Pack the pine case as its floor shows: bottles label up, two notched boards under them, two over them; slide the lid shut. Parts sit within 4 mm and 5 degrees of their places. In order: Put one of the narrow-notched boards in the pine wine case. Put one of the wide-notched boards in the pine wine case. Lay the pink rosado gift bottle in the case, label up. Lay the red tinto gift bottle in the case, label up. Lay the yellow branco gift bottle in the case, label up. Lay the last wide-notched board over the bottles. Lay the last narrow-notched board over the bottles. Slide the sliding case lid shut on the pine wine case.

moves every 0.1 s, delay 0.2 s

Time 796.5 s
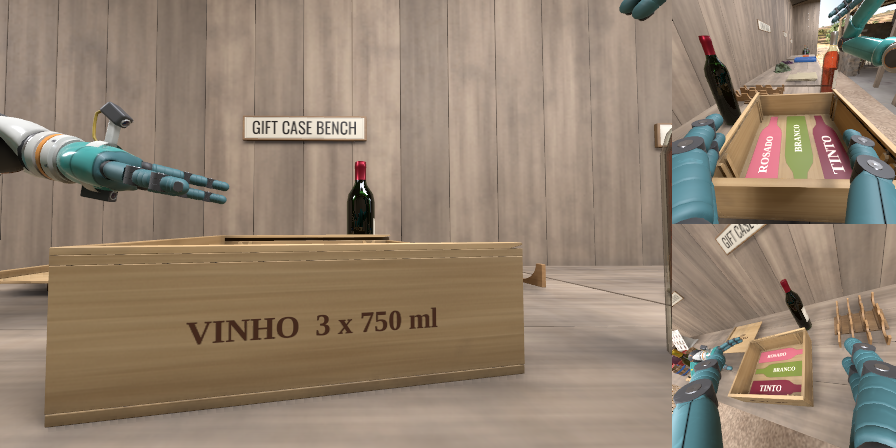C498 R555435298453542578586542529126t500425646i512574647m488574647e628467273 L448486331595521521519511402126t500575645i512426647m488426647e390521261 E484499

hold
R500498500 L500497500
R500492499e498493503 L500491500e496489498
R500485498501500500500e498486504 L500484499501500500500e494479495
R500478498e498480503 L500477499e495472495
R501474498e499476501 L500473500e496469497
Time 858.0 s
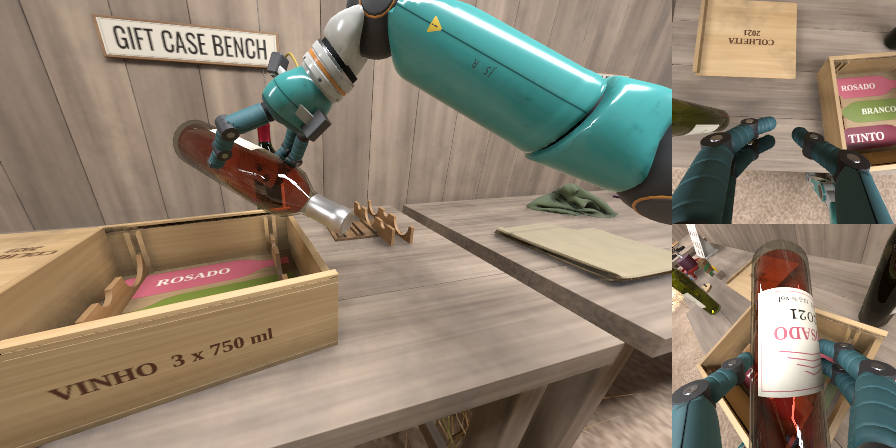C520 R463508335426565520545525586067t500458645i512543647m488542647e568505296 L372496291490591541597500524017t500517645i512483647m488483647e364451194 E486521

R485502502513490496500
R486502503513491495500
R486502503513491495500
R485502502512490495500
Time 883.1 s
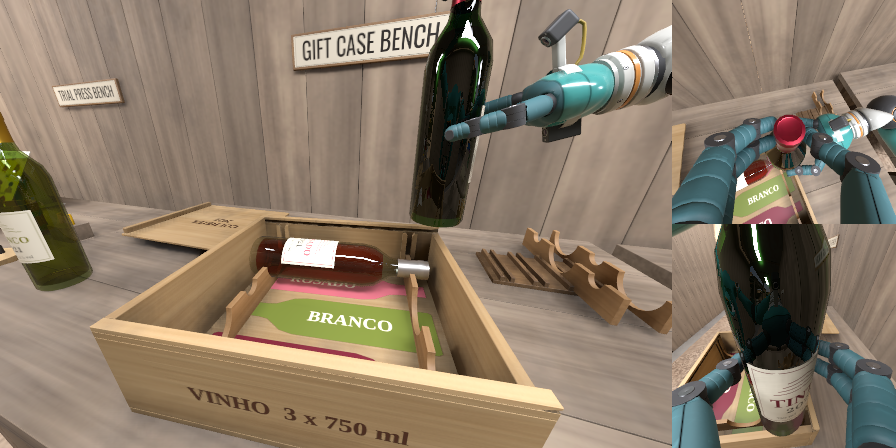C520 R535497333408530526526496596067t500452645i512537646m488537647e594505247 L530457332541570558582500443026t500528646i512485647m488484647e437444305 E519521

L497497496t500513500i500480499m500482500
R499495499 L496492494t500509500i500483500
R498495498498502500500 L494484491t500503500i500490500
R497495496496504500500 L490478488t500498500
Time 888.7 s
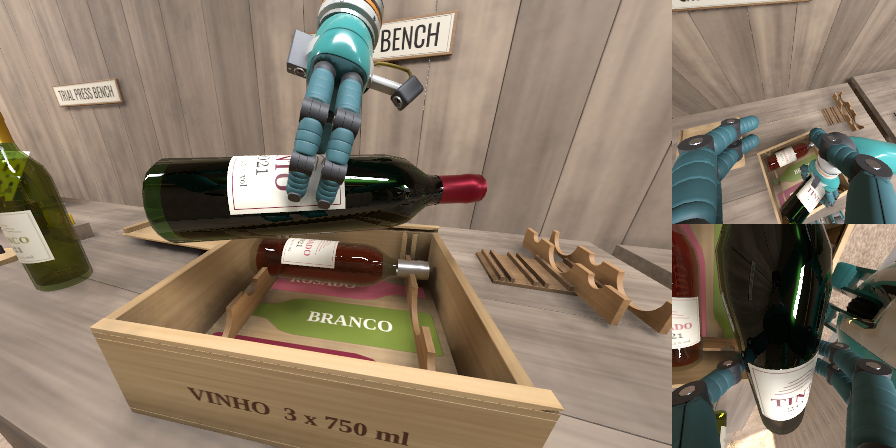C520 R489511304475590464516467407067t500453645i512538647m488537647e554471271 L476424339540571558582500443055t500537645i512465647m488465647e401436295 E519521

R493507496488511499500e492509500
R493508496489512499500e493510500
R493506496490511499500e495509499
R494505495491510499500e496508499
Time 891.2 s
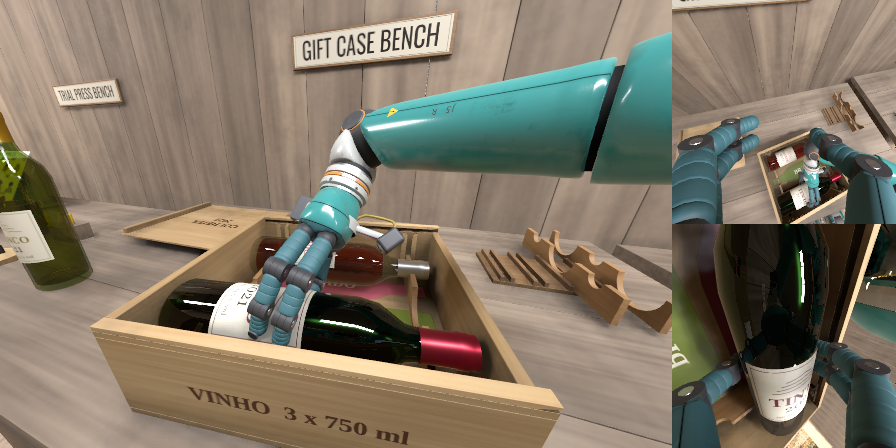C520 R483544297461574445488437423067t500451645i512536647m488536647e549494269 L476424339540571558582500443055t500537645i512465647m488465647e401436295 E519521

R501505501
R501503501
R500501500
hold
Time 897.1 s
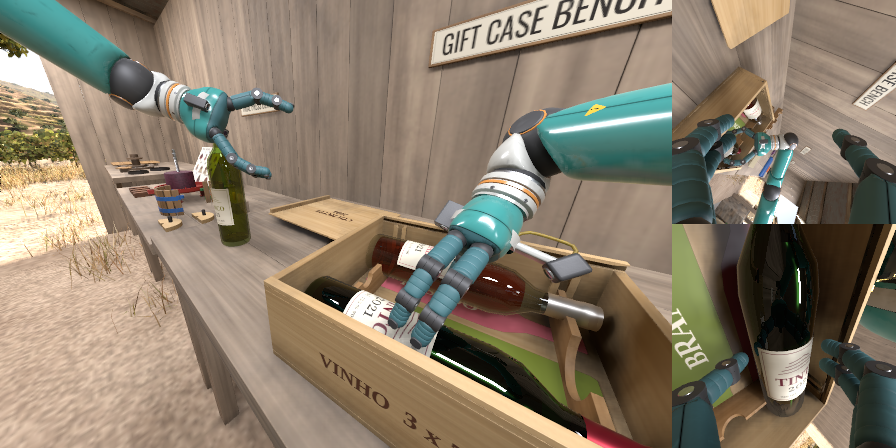C520 R519543299441574468455437436079t500452645i512548646m488547647e558492243 L466500358595532504527413541108t500563646i512438647m488438647e381439302 E544521

R523460499499504500500 L461508500482487482500
R535468494500507500500 L461508499482487481500
R548477488500510500500 L462510500482487482500
R557484484500513500500 L463514502482487484500
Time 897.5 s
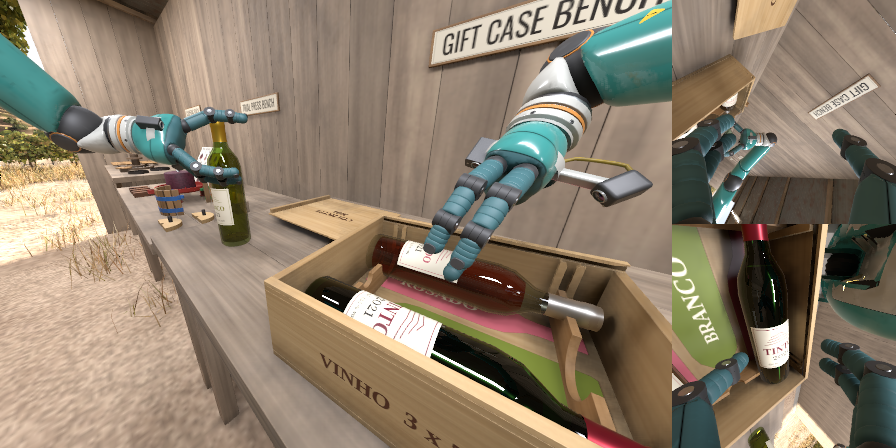C520 R527525300440574469454437438079t500452645i512548646m488547647e562482243 L448503358598507518493425566108t500563646i512438647m488438647e380441301 E544521

R561487482500514500500 L464521507481487486500
R561488482500514500500 L465529513481486488500
R560488482500514500500 L466535517480487490500
R560488482500514500500 L466538518479487491500
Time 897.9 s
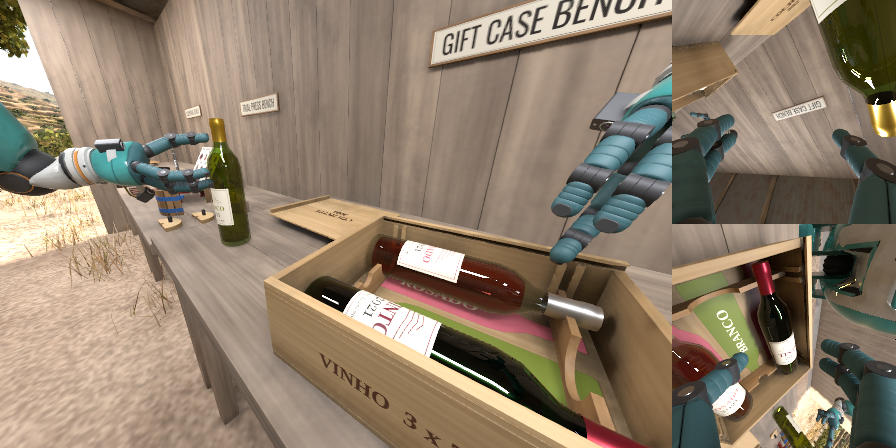C520 R550517294436575481443438447079t500452645i512548646m488547647e579479231 L431509360592492538463452579108t500563645i512438647m488438647e381446306 E544521

R558488483500513500500 L467538518480487492500
R554490484499512500500 L469536517481488493500
R542492488499509500500 L476528514485491494500
R528494492500506500500 L484519510490493496500
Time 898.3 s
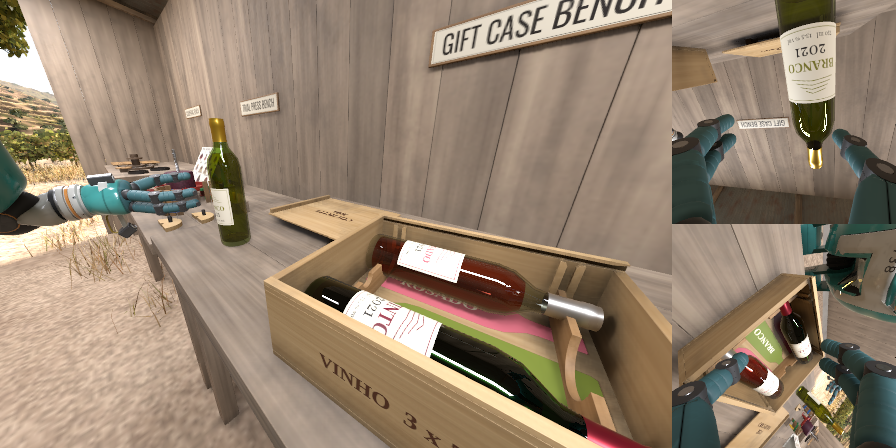C520 R576512287433574495433438460079t500452645i512548646m488547647e590476219 L416525368582494557443483580108t500563645i512438647m488438647e383458313 E544521

R514497495 L491510505495496498500
R505500498500501499500
hold
hold
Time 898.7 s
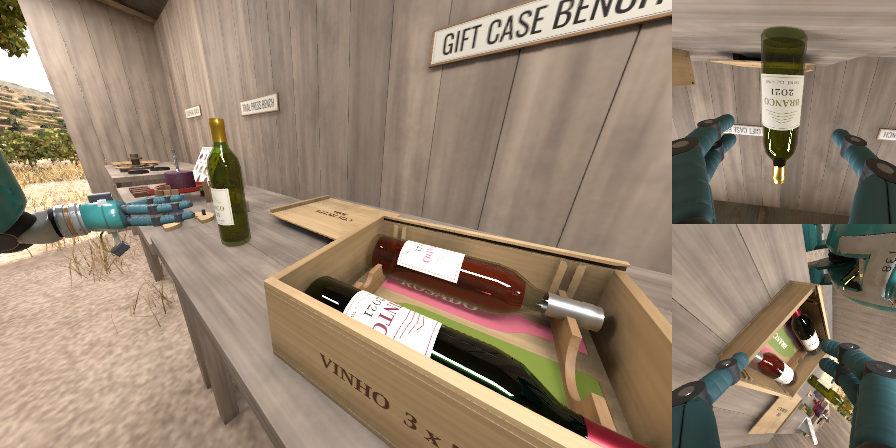C520 R589509283433574502430437467079t500452645i512548646m488547647e592473217 L408534373575499566434500575108t500563646i512438647m488438647e384465316 E544521

R499500500
hold
hold
L501501501
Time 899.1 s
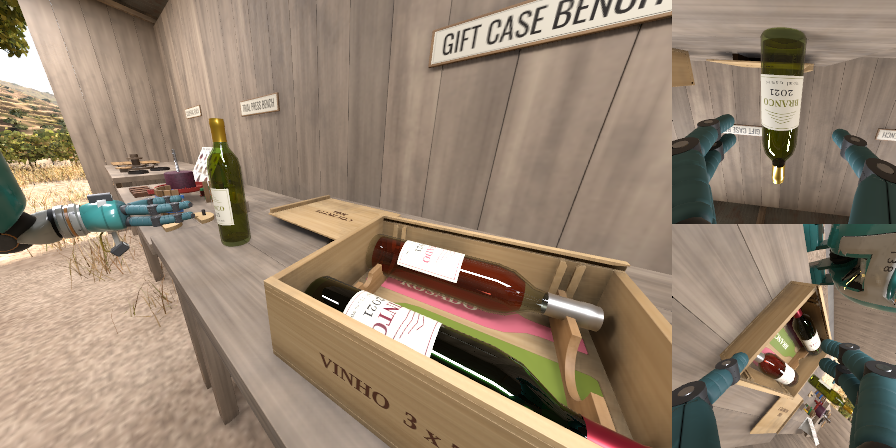C520 R590509283434575502429438467079t500452645i512548646m488547647e592473217 L408534373575499566434500575108t500563646i512438647m488438647e384465316 E544521

L501501501499500500500
hold
hold
hold
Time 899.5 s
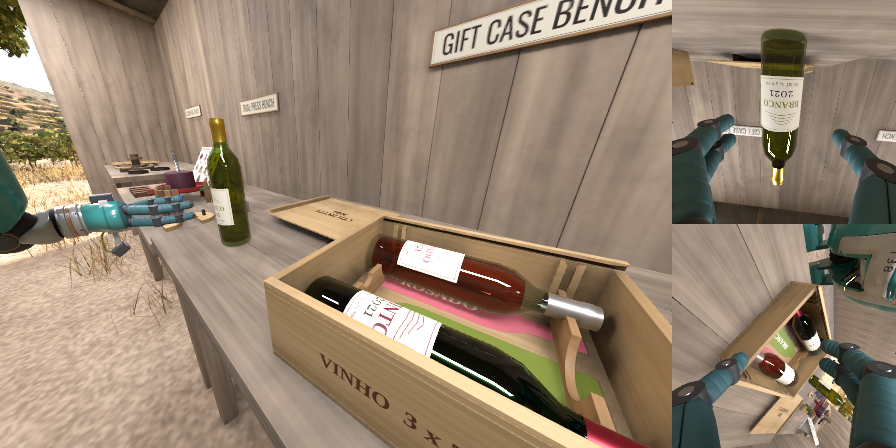C520 R590509283434575502429438467079t500452645i512548646m488547647e592473217 L408534373575500566434500575108t500563646i512438647m488438647e384465316 E544521

L506499504t500494500i500505500m500505500
L512499508500501500500
L519499513i500505500m500505500
L524499517500501500500i500505500m500505500
L525499519501501500500t500499500
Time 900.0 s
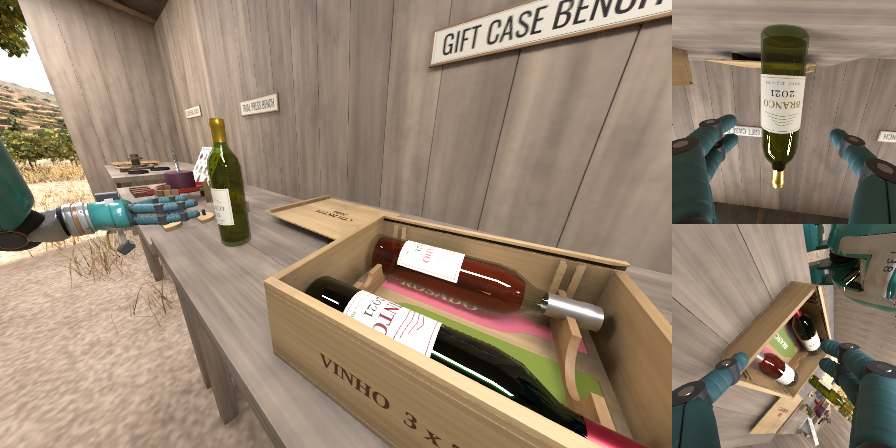C520 R590509283434575502429438467079t500452645i512548646m488547647e592473217 L411534375576499565435500576100t500559646i512442647m488442647e384464316 E544521

L523499519t500498500i500503500m500503500
L520499517t500497500e507501507
L517500514t500494501i500506501m500506501
L512500510t500498500i500501500m500501500
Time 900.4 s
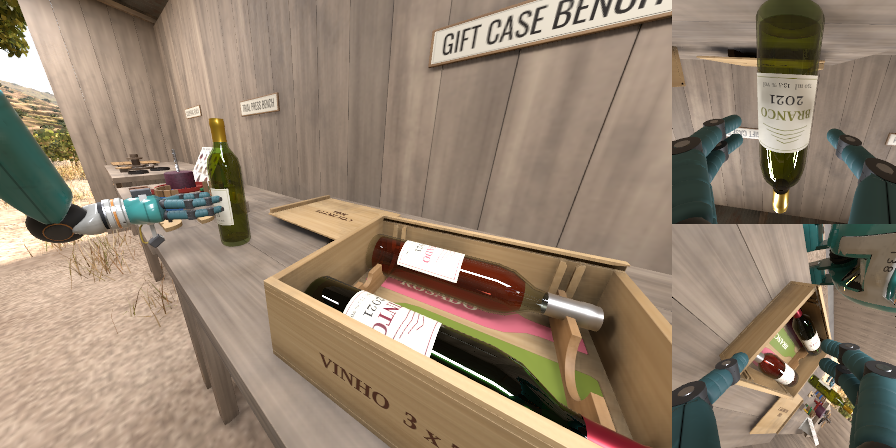C520 R589509283434575502429438467079t500452645i512548646m488547647e592473217 L421533383576499564436500576093t500557646i512446647m488446647e386465317 E544521

L506498506500500500500t500494500i500505500m500505500
L502500502t500501500i500498500m500498500
Lt500502500
Li500497500m500497500
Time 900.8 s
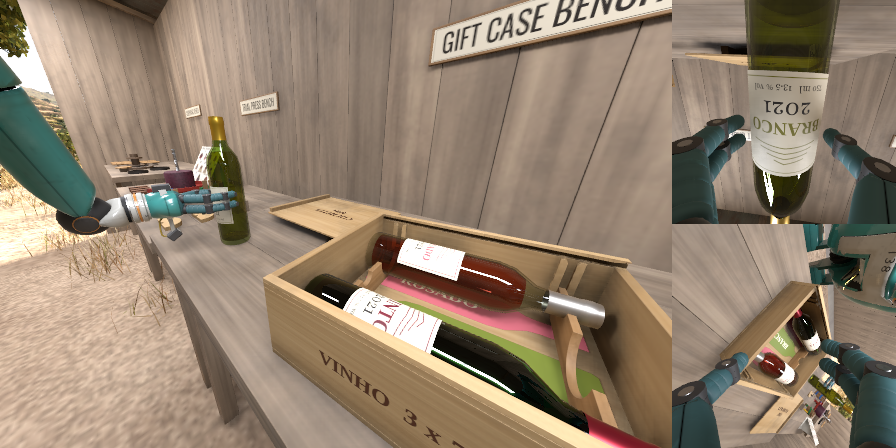C520 R590508283434575502429438467079t500452645i512548646m488547647e593473216 L426532387576499565435500576085t500552646i512449647m488450647e388465319 E544521

hold
Lt500495500i500503500m500503500
L500500500t500493500m500504500
Lt500495500i500504500
Li500504500m500504500
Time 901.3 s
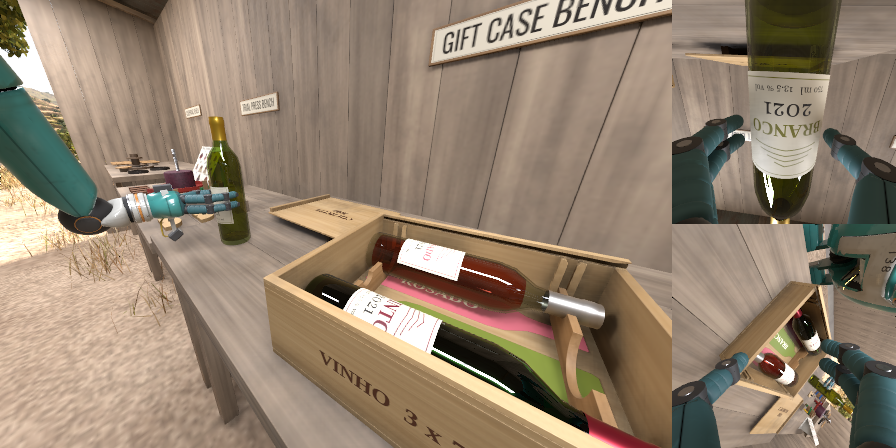C520 R590508283434575502429438467079t500452645i512548646m488547647e593473216 L427532388576499565435500576085t500551646i512449647m488449647e388465319 E544521

Li500504500m500504500
Lt500499500i500504500m500504500
Lt500498500i500504500m500504500
Lt500497500i500504500m500504500
Li500504500m500505500
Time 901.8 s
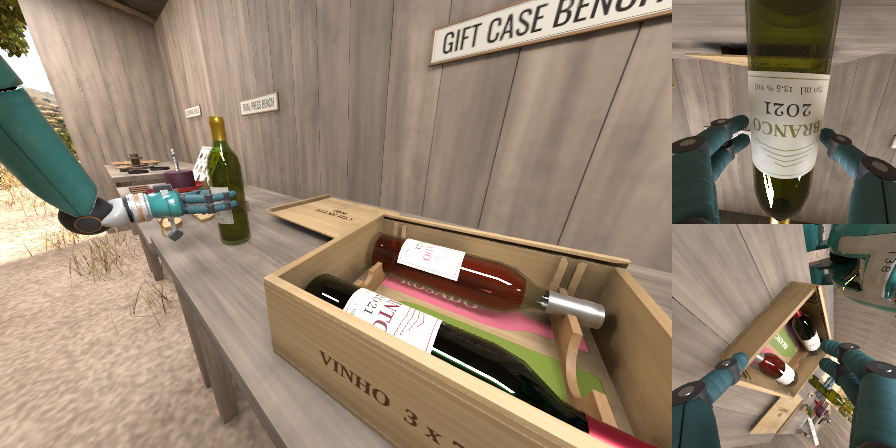C520 R590508283434575502429438467079t500452645i512548646m488547647e593473216 L427532388576499565435500576076t500547646i512454647m488454647e388465319 E544521

Lt500502500i500504500m500505500
Lt500501500i500500499m500500499
L500501501t500488499i500508499m500508499
Lt500474496i500518497m500518497
L500500500t500465492i500526495m500526495
Lt500467492i500526495m500526495
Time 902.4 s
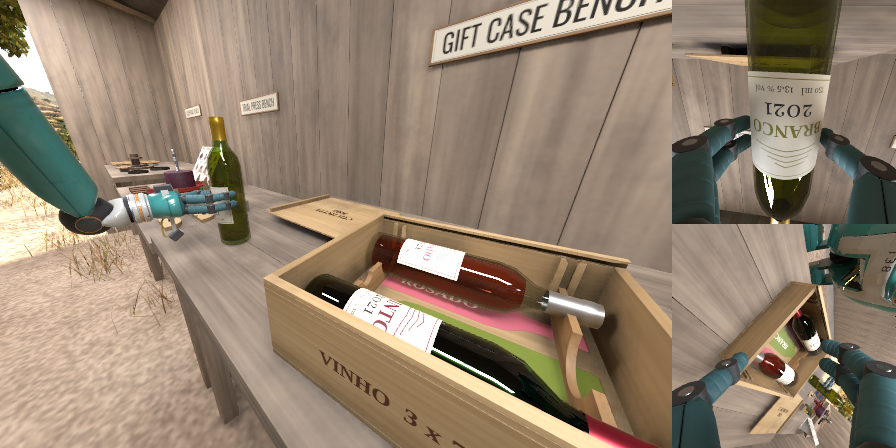C520 R590508283434575502429438467079t500452645i512548646m488547647e593473216 L427532388576499565435500576069t500545646i512458646m488458646e388465319 E544521

Lt500465491i500529494m500529494
L501500500
hold
L501500501
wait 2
L500499500
L500498500
hold
L500497501
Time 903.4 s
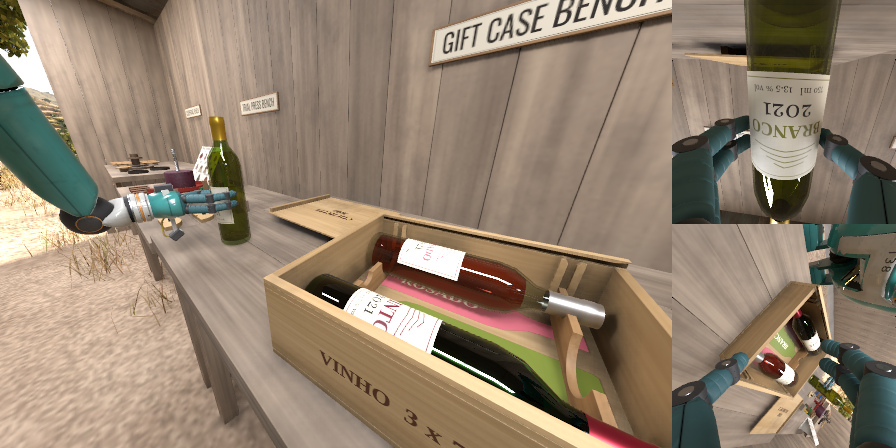C520 R590508283434575502429438467079t500452645i512548646m488547647e593473216 L427532388576499565435500576067t500543645i512459646m488459646e388465319 E544521

hold
L500496501
hold
L500495500
L500492500
L501488499
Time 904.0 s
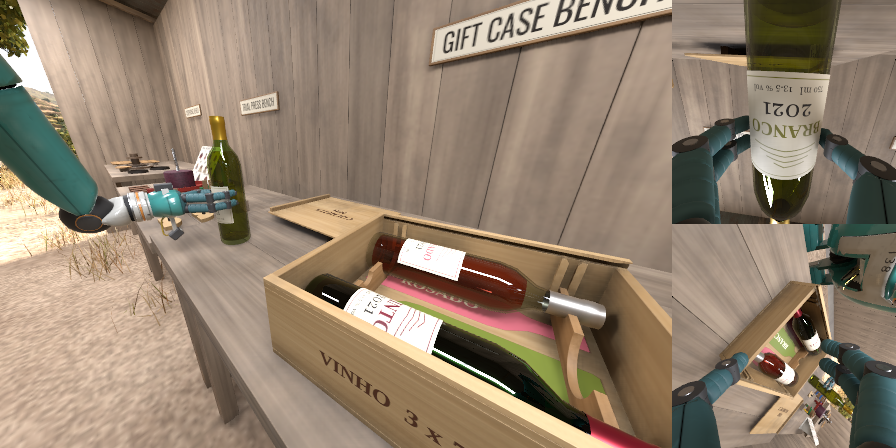C520 R590508283434575502429438467079t500452645i512548646m488547647e593473216 L427532388576500564436500576067t500543645i512459646m488459646e388464319 E544521

L501481499
L501476499
L502472497503502500500
L506473494506505500500
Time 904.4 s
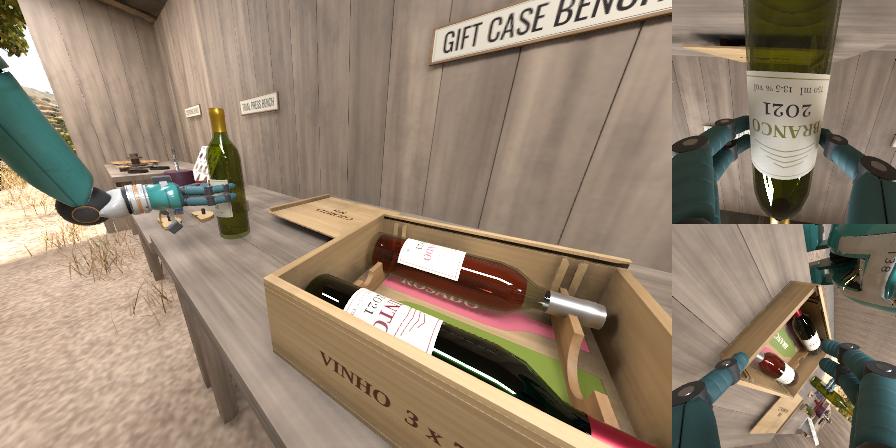C520 R590508283434575502429438467079t500452645i512548646m488547647e593473216 L427527388576499565435500576067t500543645i512459646m488459646e387461317 E544521

L511479492510508500500
L515487490513510500500
L517491489515511500500
L518492488515511500500
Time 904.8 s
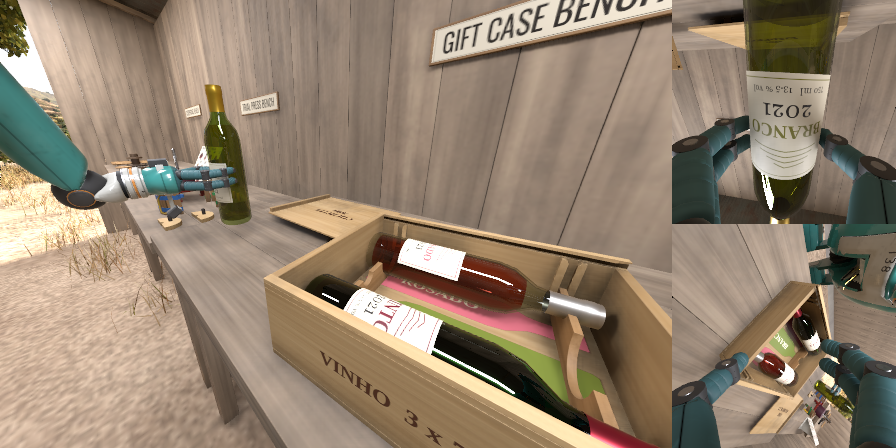C520 R590508283434575502429438467079t500452645i512548646m488547647e593473216 L431517385582493557442491581067t500543645i512459646m488459646e385456314 E544521

L517492487516511500500
L517492487516511500500
L518492488515512500500
L518491488515512500500
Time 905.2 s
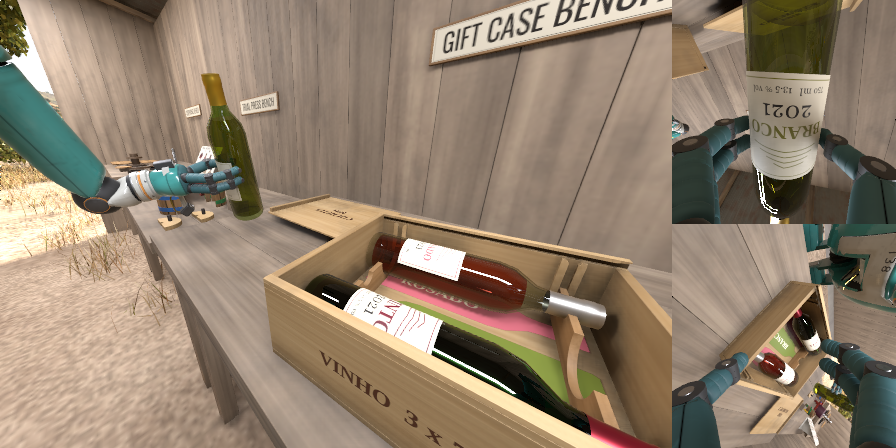C520 R589508283434575502429438467079t500452645i512548646m488547647e593473216 L438515380590483540456471585067t500543645i512459646m488459646e387460317 E544521

L518491488516511500500
L518491488516511500500
L518491488515511500500
L518491488515511501500
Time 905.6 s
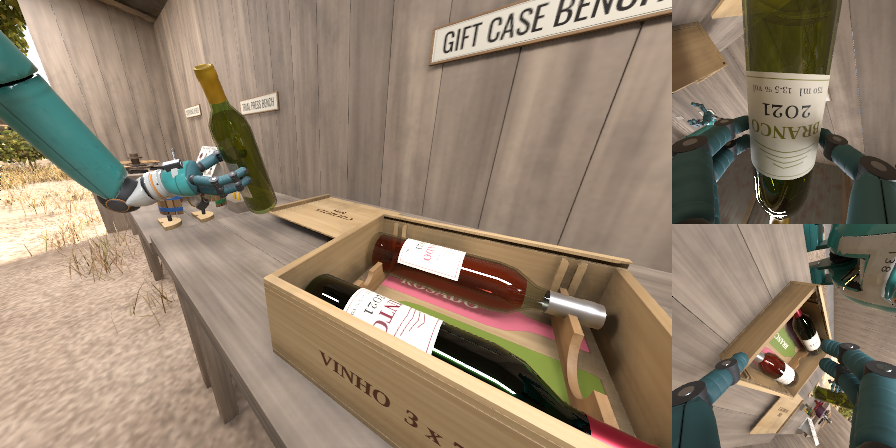C520 R590508283434575502429438467079t500452645i512548646m488547647e593473216 L446512374595477519471452583067t500543645i512459646m488459646e390464320 E544521

L518491487515512501500e508502506
L518491488515512500500e510502507
L518492488515511500500e509501506
L518494487515511500500
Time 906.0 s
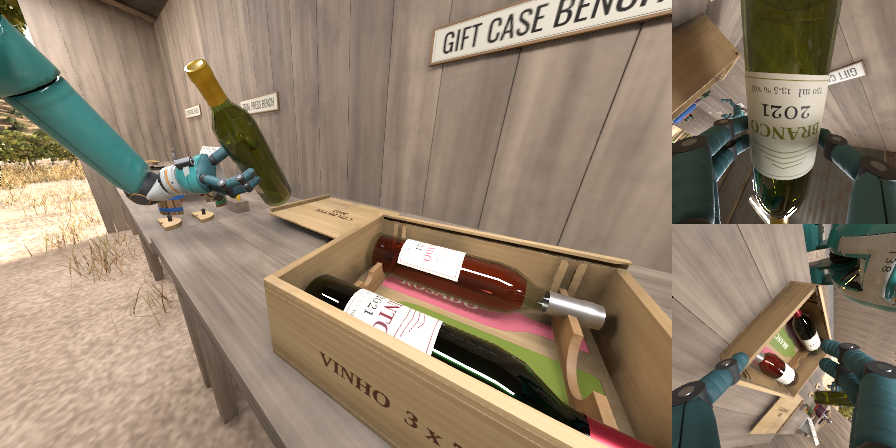C520 R589508283434575502429438467079t500452645i512548646m488547647e593473216 L453510368597476497486433573067t500542645i512458646m488458646e392466322 E544521

L518493488515511500500t500468492i500531494m500531494
L518494488515511501500
L519496487515511501500
L518496488513511500500
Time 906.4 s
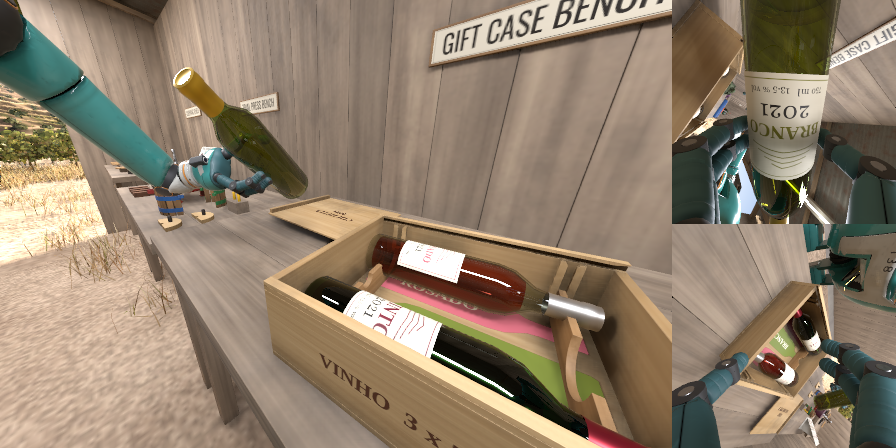C520 R590509283434575502429438467079t500452645i512548646m488547647e592473217 L461509363595480476498418557067t500542645i512457646m488458646e396467324 E544521

L511497493508507500500
hold
hold
L500497499
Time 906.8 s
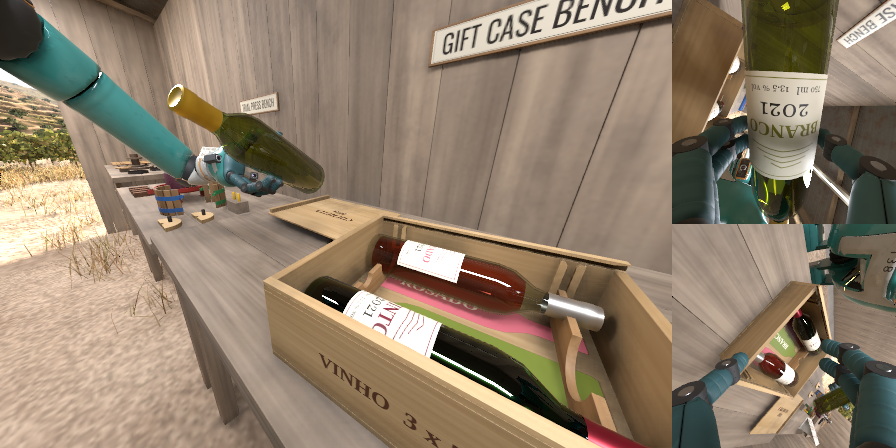C520 R589509283433575502429438467079t500452645i512548646m488547647e592473217 L466508359591486461505410544067t500542645i512457646m488457646e399467326 E544521

L502497498501501499500
L508497494506505500500
L515497489512509500500
L519496487515511500500
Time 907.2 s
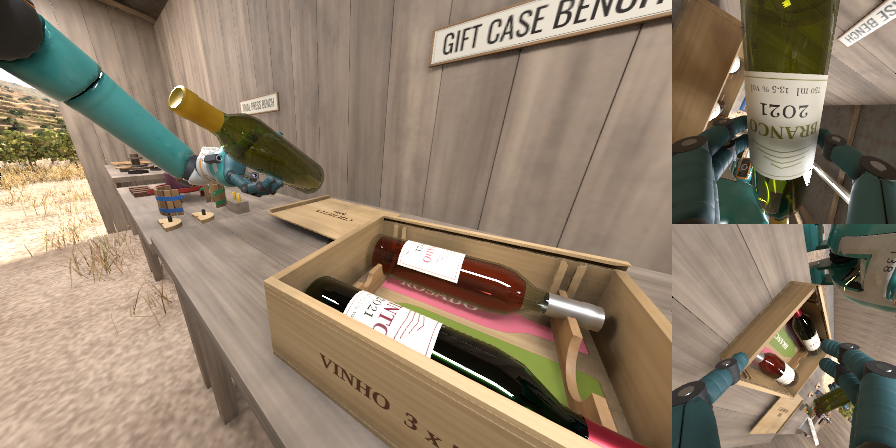C520 R590509283434575502429438467079t500452645i512548646m488547647e592473217 L467508358591487460506410542067t500542645i512457646m488457647e400467326 E544521

L519496487515512500500
L519496487515511501500
L519496487515511501500
L518496487515512500500
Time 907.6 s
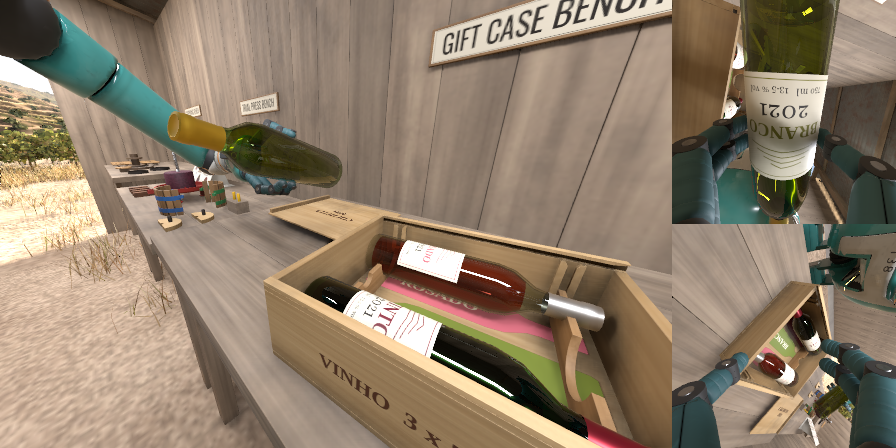C520 R590509283434575502429438467079t500452645i512548646m488547647e592473217 L474508353582498443512403520067t500541645i512457646m488457647e403467328 E544521

L518496487515511500500
L519496487515511501500e511491504
L519496487514511501500e512490504
L519496487514511500500
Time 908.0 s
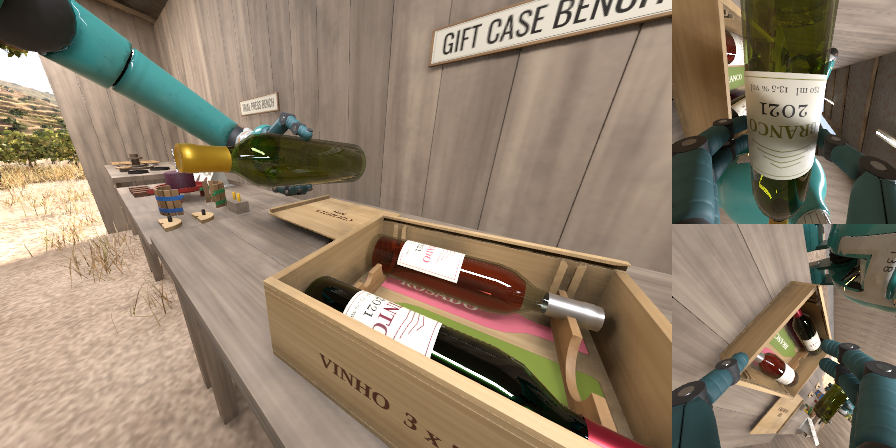C520 R590509283434575502429438467079t500452645i512548646m488547647e592473217 L482508347572514432515401495067t500541645i512457646m488457647e407464330 E544521

L518496487515511500500
L518494486515512500500
L518495486515512501500
L519497486514511501500
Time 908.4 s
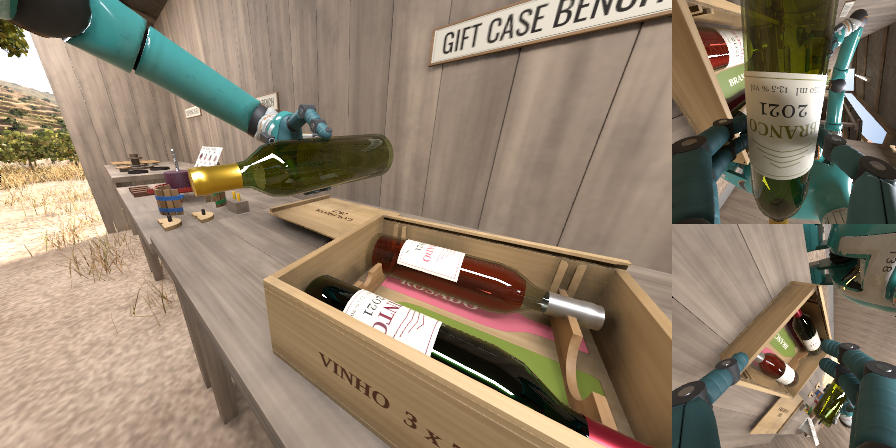C520 R589509283434575502429438467079t500452645i512548646m488547647e592473216 L490507341559531425513405471067t500541645i512457646m488457647e412460331 E544521

L519496487514511500500
L519496487515511500500
L518495487515511501500e514487501
L517496487514511501500
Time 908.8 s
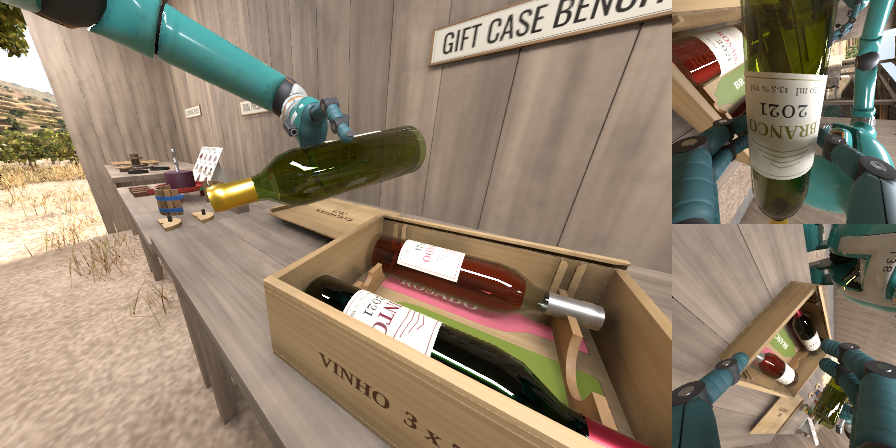C520 R589509283433575502429438467079t500452645i512548646m488547647e592473216 L498507335545549425507414449067t500541645i512457646m488457647e417457332 E544521

L517498487514511500500
L517500487514510500500
L516500487514509500500
L516501488514509500500
